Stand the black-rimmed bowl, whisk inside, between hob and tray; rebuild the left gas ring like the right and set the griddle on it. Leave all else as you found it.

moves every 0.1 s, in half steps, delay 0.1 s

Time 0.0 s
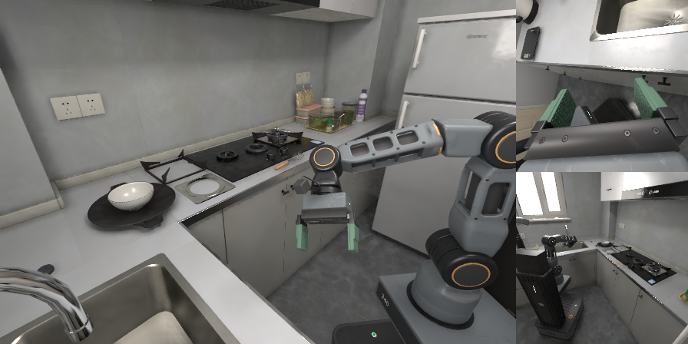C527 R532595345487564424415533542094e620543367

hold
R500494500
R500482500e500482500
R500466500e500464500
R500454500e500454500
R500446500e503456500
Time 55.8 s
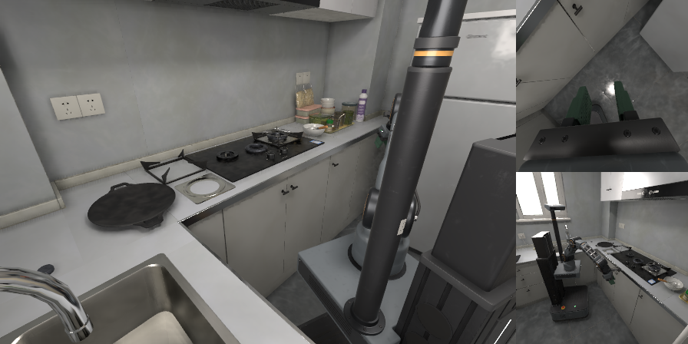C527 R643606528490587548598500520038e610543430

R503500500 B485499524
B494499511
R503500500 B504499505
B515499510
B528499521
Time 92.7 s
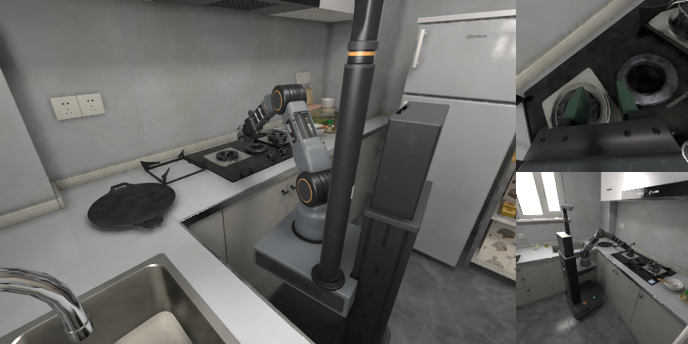C527 R483607575477554581597509522045e525539467

R570498533502536490500
R574502535495536491500
R577508535488534493500
R574512532483532494500
R564512528480526497500
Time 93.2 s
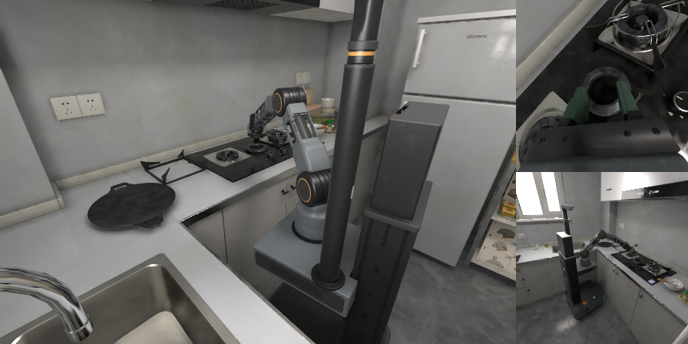C527 R502608584507560580600501491045e527543472

R550514522482518501500
R528510512489510502500
hold
hold
hold
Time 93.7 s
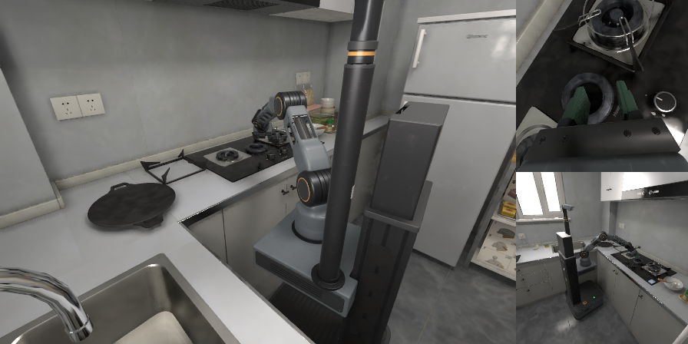C527 R509611587513567573598500482045e528546475

R506522503
R508548506
R510564510499500499500
R508562512
R505556511
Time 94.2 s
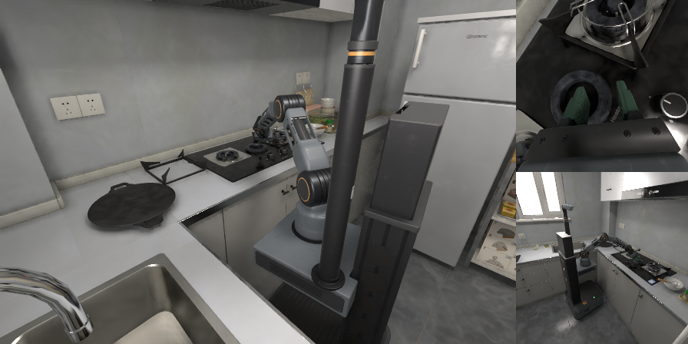C527 R511622589513567573598500482045e527551479

R502546511
R501526507
hold
hold
R500500500500500500460
R500500500500500500460
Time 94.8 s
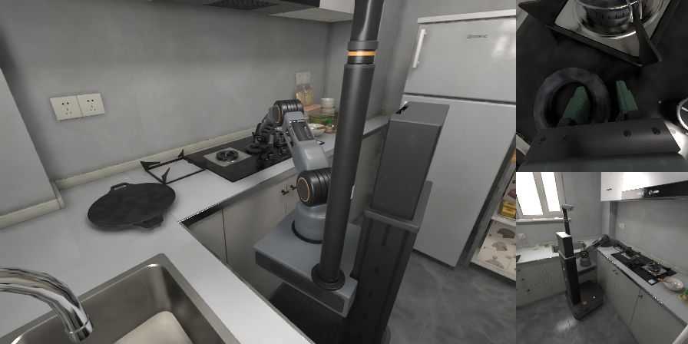C527 R511628590513567573598500482045e527554482

R500500500500500500460
R499500501500500500460
hold
hold
hold
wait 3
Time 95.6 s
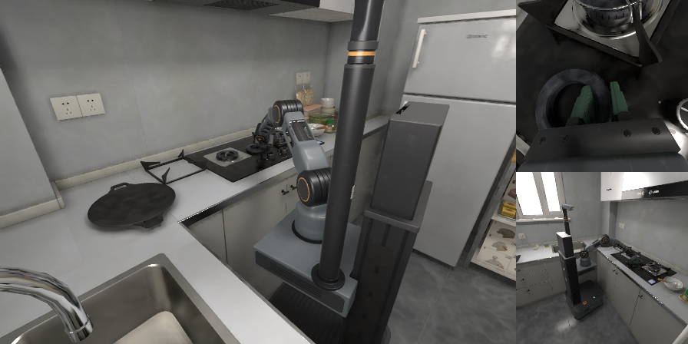C527 R511628590514567573598500482028e527555482

R494478497
R485454492
R462434480501492501500
R442434470501486501500
R424446459500482500500
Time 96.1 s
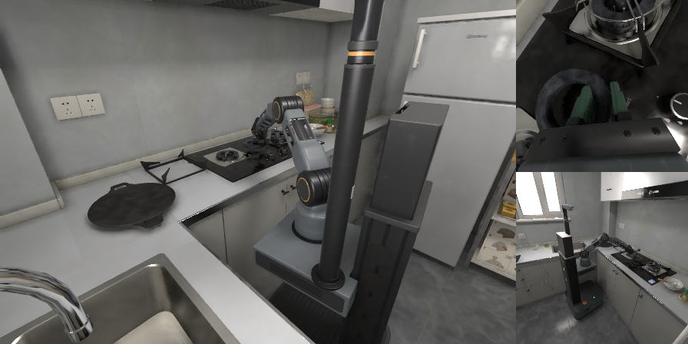C527 R504617587510567574599500487028e526548477

R411464455500480500500
R405480452500480500500
R405488452500480503500
R408502452499478501500
R412520456500480500500
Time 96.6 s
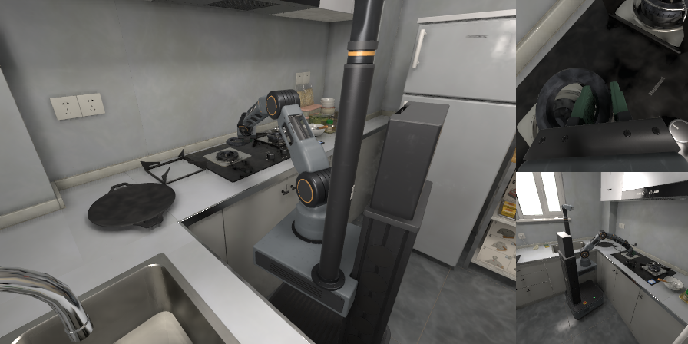C527 R480612574496567574600500506028e520544469

R432536465500484500500
R457542477
R482528489500496503500
hold
hold
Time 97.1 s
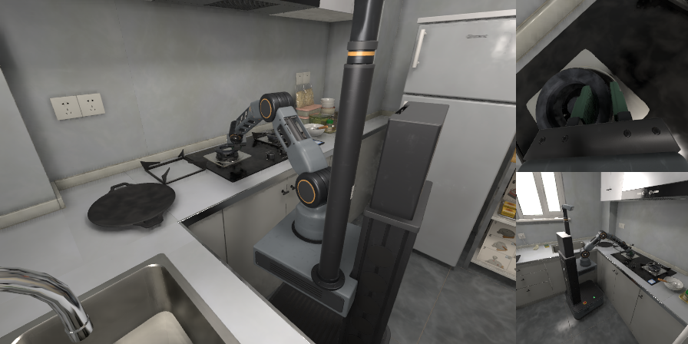C527 R470619569490567574599500513028e515546469

hold
hold
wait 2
R501508499500500503500
R504518496500500506500
R504522496
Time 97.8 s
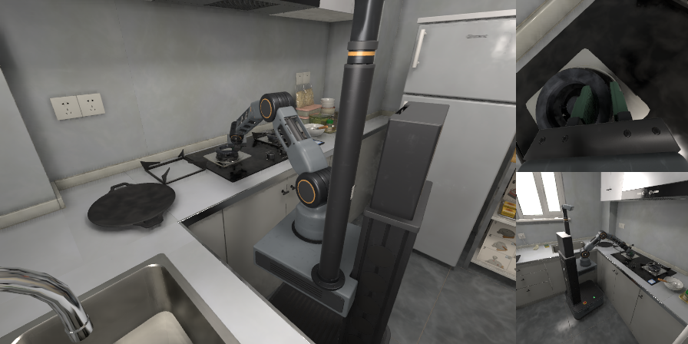C527 R470621569489567574599501513028e515546469

R501518499
R499516499
R499514499
R501510499
R501508499
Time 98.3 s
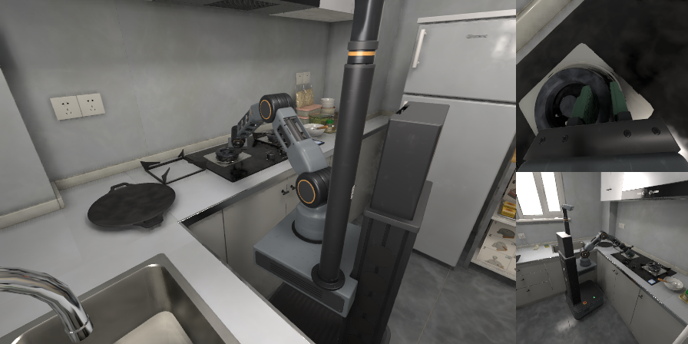C527 R470624569488566574599503513027e515547470

R501508499500500500500
hold
hold
R500504500
R500502500499500499510
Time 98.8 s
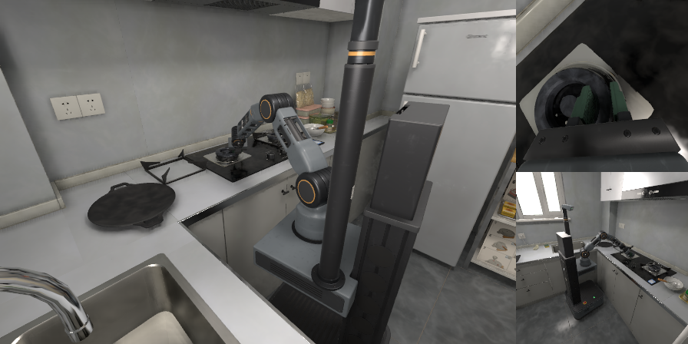C527 R470624569488566574599503513027e515547470

R500502500499500499507
hold
hold
hold
hold
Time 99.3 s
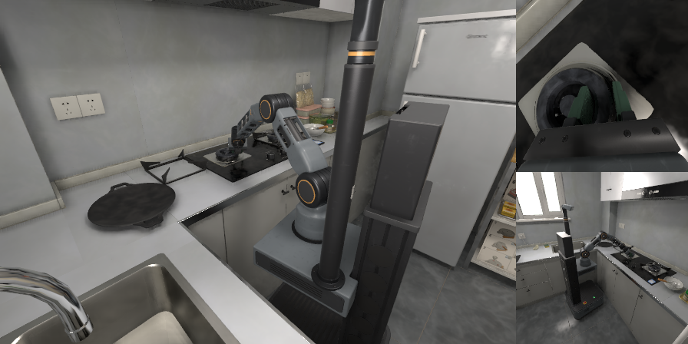C527 R470625568489567574599502513034e515547470

R500498500
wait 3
R500474500
R499452499501498499492
R489446491506494500500
R479462484509486497500
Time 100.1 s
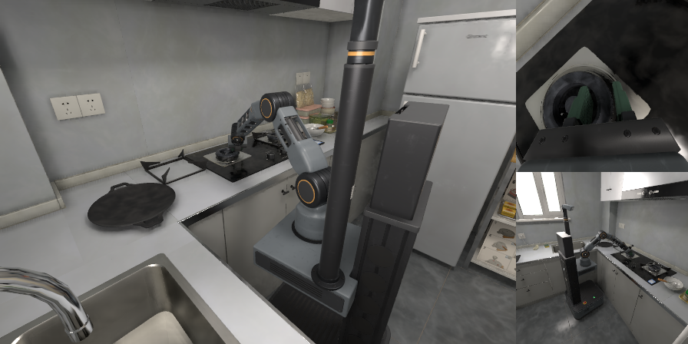C527 R470618568488566574599502514034e516544467

R467476476511476498500
R460486469511468498500
R456496465506464500500
R456498465503462503500
R461498468498462504500
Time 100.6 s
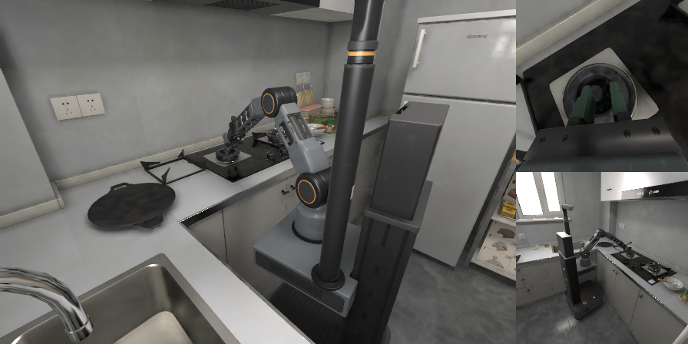C527 R460613561470560574592499539026e517540463

R463498469497462506500
R464496470498464507500
R463496469498464507500
R460496466500462506500
R459498465500462506500
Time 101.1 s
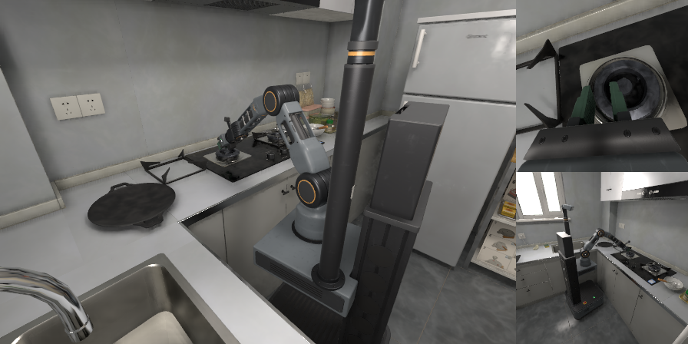C527 R450613553444559558574504567026e519539462

R457498463499462501500
R459498462499462499500
R459498462499462496500
R459498462496462493500
R462498462496464490500
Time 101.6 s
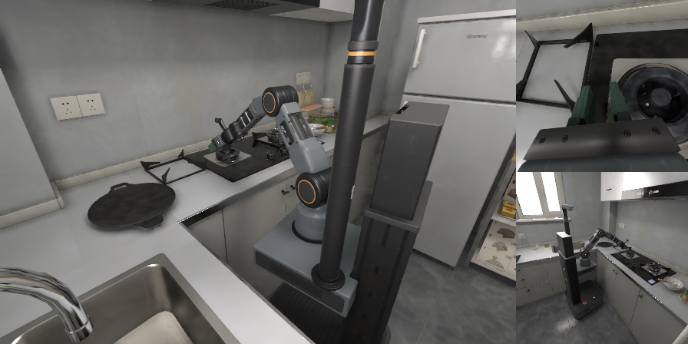C527 R439612543428560535547505588026e517541464

R464500462498464489500
R463498463499466487500
R463498463499466484500
R466500463499468482500
R469500466501470480500
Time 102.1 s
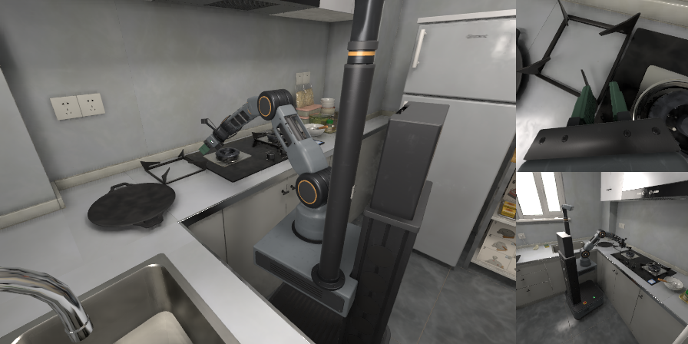C527 R430612533429570511518503598026e512545465

R473502471502474479500
R478500477503480483500
R488500487502490490500
hold
hold
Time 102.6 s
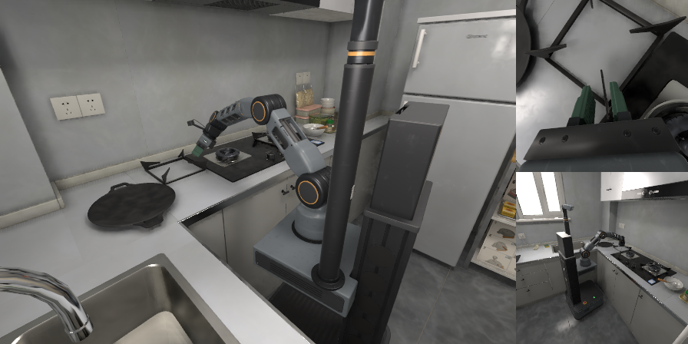C527 R424612527439579501501500600026e508547465

hold
R489520497
R477540496500498500500
R470556498
R473554501
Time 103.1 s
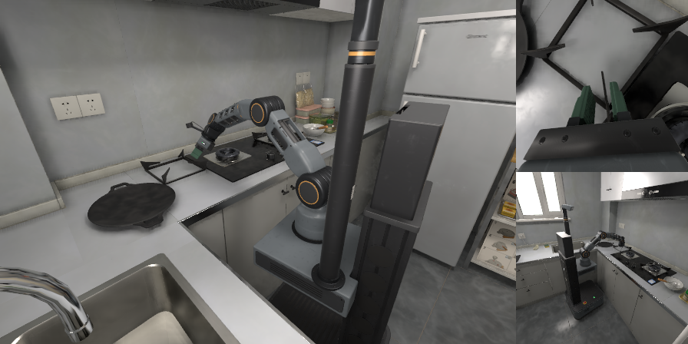C527 R421618527439579500500500600026e505552467

R477548499
R482540498
R489522500
hold
hold
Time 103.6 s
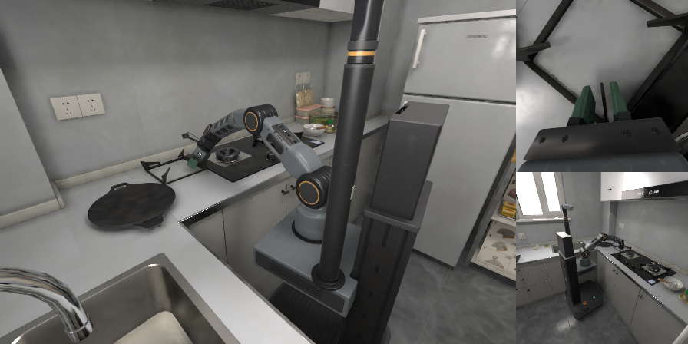C527 R417628527439579500500500600026e501557468

R500500500499500501474
hold
R500500500500500500500
hold
hold
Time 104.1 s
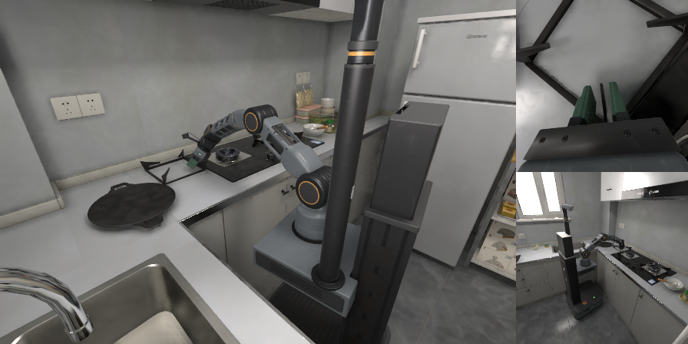C527 R417627527438579500500500600015e501557468

hold
hold
hold
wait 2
R501486499
R501472499
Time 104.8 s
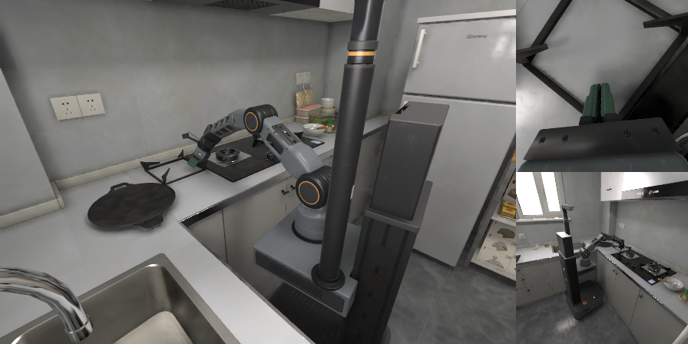C527 R417627527438579501501500600004e502556468

R500458500
R499458501
R499472501
R501484501
hold
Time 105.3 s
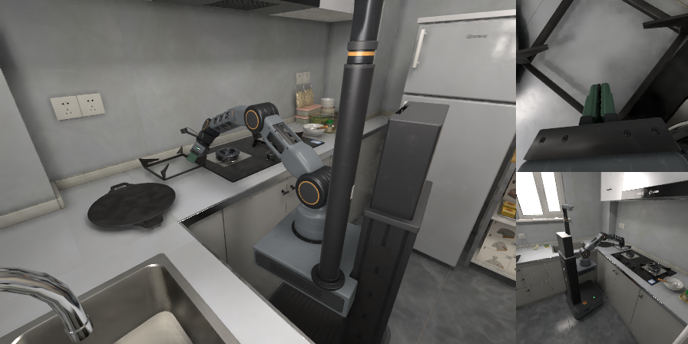C527 R417621526440580500500500600004e502554467

R500492500500500506500
hold
R500494500500500506500
hold
hold
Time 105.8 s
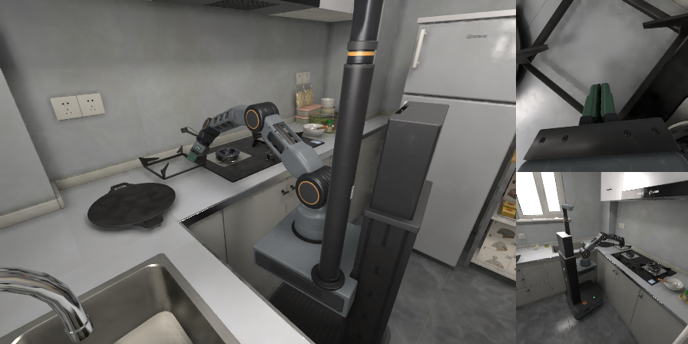C527 R417620526439579500500500600004e503554467

R524480514500500506500
R547462527501500507500
R572452542
R582458549501502507500
R590468553
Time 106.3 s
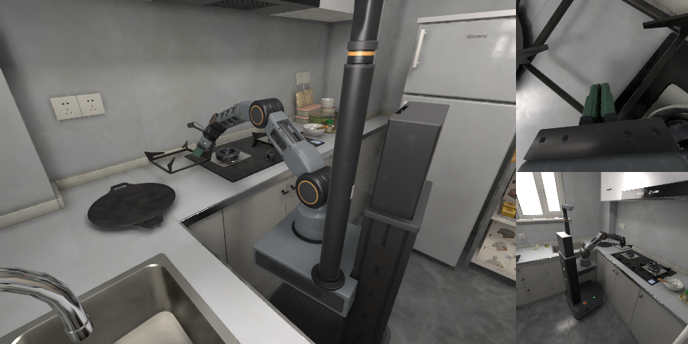C527 R428614533438578500500500600004e510549469

R592476554500502506500
R592482554500502506500
R593486555501502507500
R594488554501502507500
R594490554500502506500
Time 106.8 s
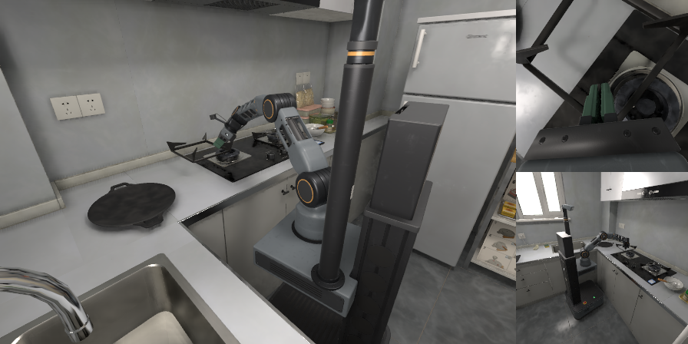C527 R452609547435576500501500600004e522547473

R593498555500502506500
R592508554501502507500
R583524548501502507500
R569536539500504506500
R543546526
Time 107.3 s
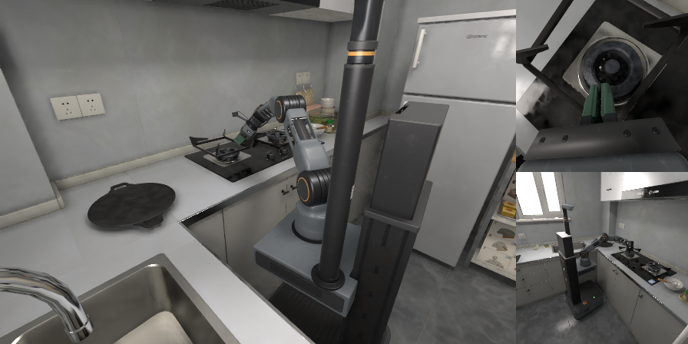C527 R475612560433574501502500600004e531552481

R519544512
R506526503
R503508500
hold
hold
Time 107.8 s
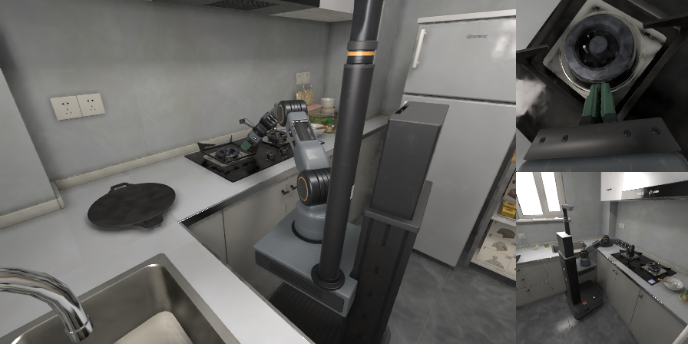C527 R480620563433575502503500600004e531555483

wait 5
R499494499
hold
hold
hold
R501504499501500507500
R501514499
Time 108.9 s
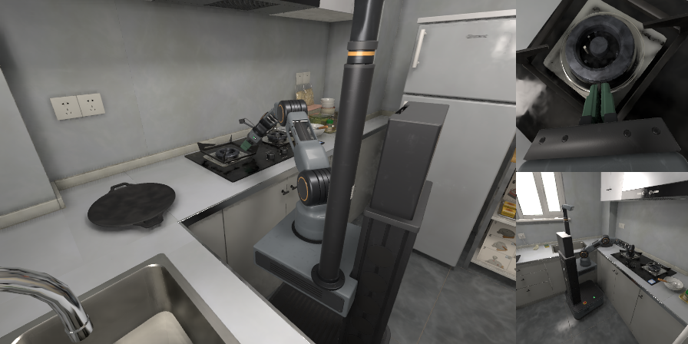C527 R479620562433574502503500600004e531555483

R503516500
R500512500501500504500
R497504500
R494500500
R492496500
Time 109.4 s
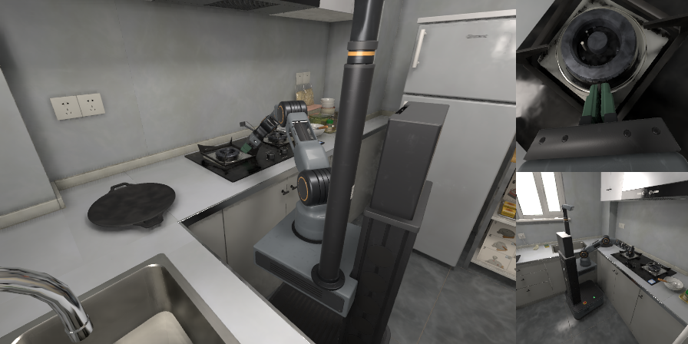C527 R479624562432573502503499600004e531556484

R492498500
R494500500500500500500
R497502500500500497500
R497504500499500496500
R500504500500500497500
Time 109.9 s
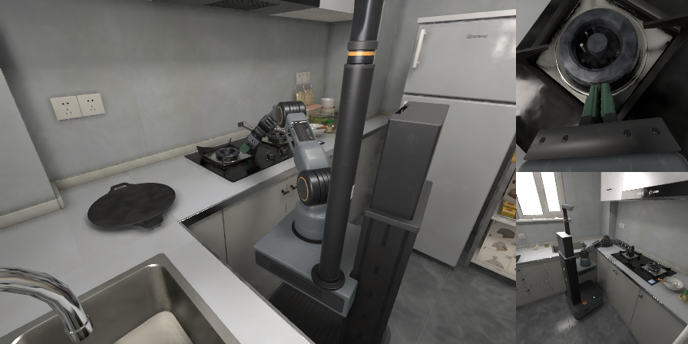C527 R478625562435576502503499600004e530556484

R503502500500500500500
hold
R503498500
hold
hold
hold
